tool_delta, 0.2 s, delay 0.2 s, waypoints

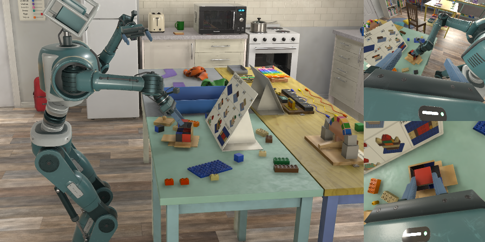R 3 695 2027, 64 77 -6, -10 1 -99, 38. L -210 361 2293, 40 36 -84, -91 9 -40, 110. Base. Camera 797, 0 32 95, 100 -1 0

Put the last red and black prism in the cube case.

R500501527500500501494 L500500500 B500500500
